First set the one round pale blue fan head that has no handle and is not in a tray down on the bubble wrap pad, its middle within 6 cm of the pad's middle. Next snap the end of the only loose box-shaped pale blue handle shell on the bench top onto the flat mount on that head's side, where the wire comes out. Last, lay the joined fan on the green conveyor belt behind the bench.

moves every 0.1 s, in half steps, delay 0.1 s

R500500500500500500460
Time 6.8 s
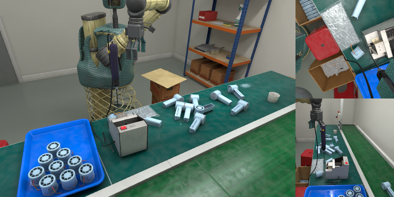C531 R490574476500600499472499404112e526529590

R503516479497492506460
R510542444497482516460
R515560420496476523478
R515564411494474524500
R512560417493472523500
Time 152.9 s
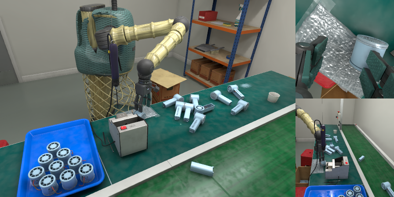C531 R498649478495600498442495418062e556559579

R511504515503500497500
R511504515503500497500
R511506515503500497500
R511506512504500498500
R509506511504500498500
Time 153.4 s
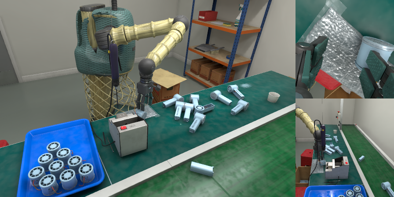C531 R501649482496600499442497419062e556558583

R508504509503498497500
R506500508
R503500505501500499500
hold
R500500500
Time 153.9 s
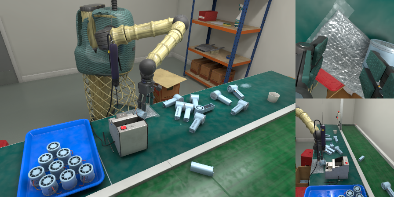C531 R502650484498600501442500418062e556557584

hold
hold
R501482493
R500468482503498500500
R491472465505496497500
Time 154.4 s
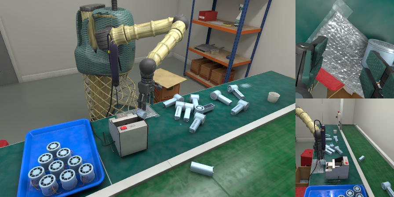C531 R503648483498600502442500418062e556556584

R480488450507494495500
R472506445511496494500e486494407
R470516452512498492500
R479526470509500492500
R488534486507500495500
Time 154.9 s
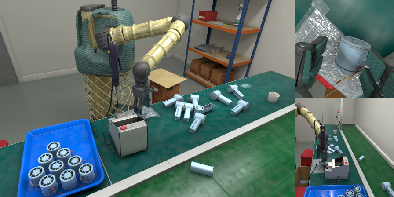C531 R497648470503599511446510417062e553553564

R496538499
R499538501
R499532504
R499524504501500499500
hold
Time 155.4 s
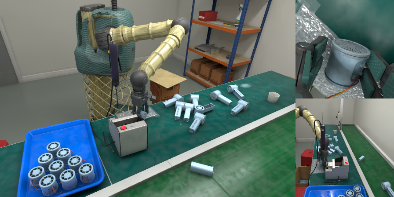C531 R496657470504599513446513417062e552557557

R500504500
hold
hold
R502498504
R503496505
R505494507
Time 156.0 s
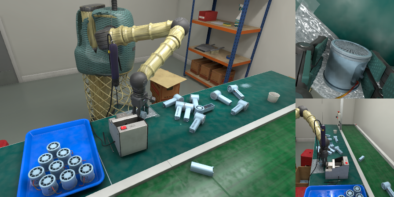C531 R496658470504599514446514417062e552557556

R505494507
R503492505
R503492505
R503492505
R503494505
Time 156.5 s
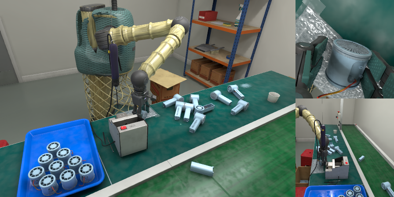C531 R497657471505599514446514417062e552556558

R502496504
hold
R500500500500500500483
hold
hold
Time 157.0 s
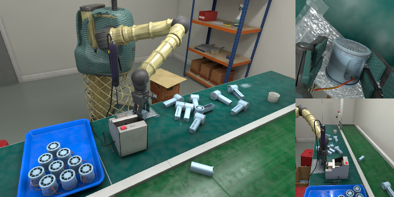C531 R498656472505599514446514417062e552555559

hold
hold
hold
R496488504493494502500
R491480508488488505500
R485482511483482507500
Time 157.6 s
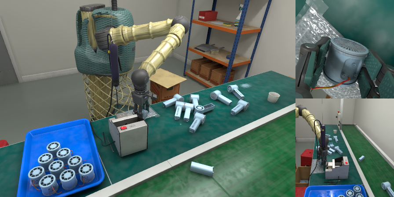C531 R497655472504599512447512416053e553555561

R481492510478476507500
R481498510475472510500e515528559
R481500512475472510500
R482502511478476510500
R485504508481482507500
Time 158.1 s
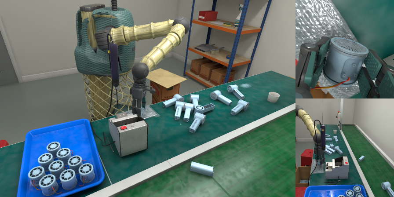C531 R492653475496600492467491406053e556559575

R490508505489488503500
R497512503
R499510501
R500506500
hold
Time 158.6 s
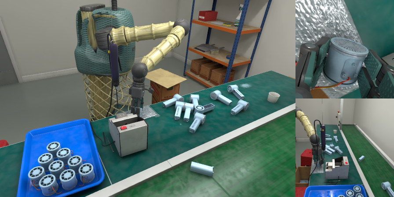C531 R490656476494598483477482404053e557563580

hold
R500500500500500500510
hold
hold
hold
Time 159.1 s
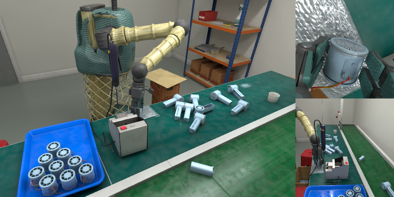C531 R490656476494598483476482404064e557563580

hold
hold
R502466507
R503434511
R512426505499500499500e491458525
R523438489500500497500e492468512
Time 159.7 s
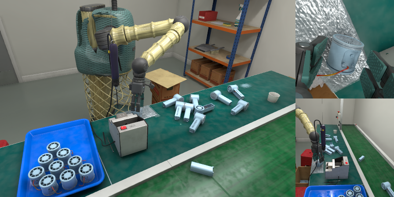C531 R491647477495598483476482405063e557558583

R545458459501500493500e492474485
R559476434502502489500e494478462
R567484423502502486500e491482447
R569486420501500484500
R572486420501500484500
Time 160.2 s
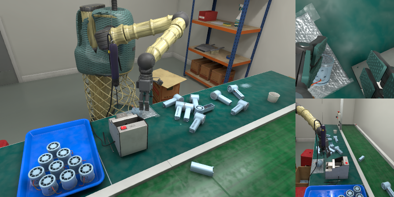C531 R505638463503599484474485405063e554551577

R572486420501500484500
R571488418498500485500
R570492415498502485500
R566502414499502483500e485506430
R562512410499500483500
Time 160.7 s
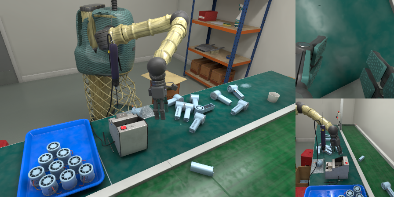C531 R524635441516597484472489405063e551548561

R557522409499500483500
R556524408499500483483
R553524411499502483500
R553524408499502483500
R553526408499500483500
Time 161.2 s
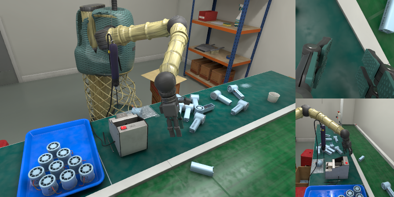C531 R540641416529594485470494405046e545553540

R555526409499500483500
R553524411499502483500
R551522417498502485500
R539516433498500487500
R526512456498500490500
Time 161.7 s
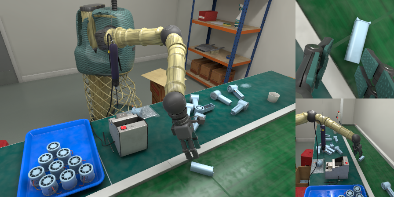C531 R554647392541590486469499405046e534561517

R513504479
hold
R501498501
hold
R500502500500500500496
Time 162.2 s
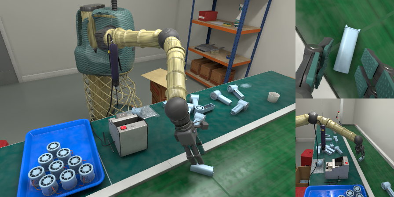C531 R557648388544588485469499405046e531564511

R507516498
R517530496
R521540495
R519540493
R515528495
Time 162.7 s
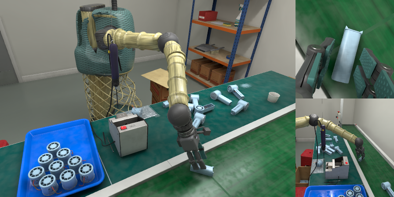C531 R560656387544589485469500405042e530569510

R510518498
R506508500
hold
hold
R500496503500500500460
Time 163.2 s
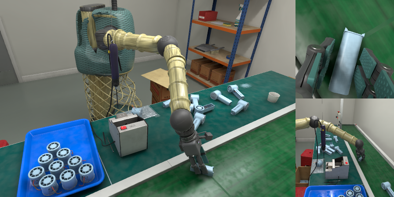C531 R562659386544589485469500405042e530573508

R500496503500500500460
R499498501500500500462
hold
hold
hold
R497466506
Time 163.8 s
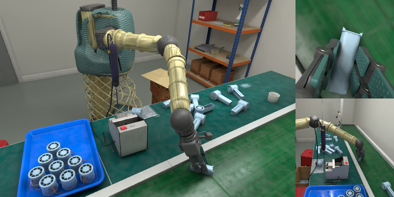C531 R562659386544589486469500405028e530573508

R492436515503500505500
R479430535507498517500
R465450554510496525500
R458464565512496529500
R450472568515494535500e533500551
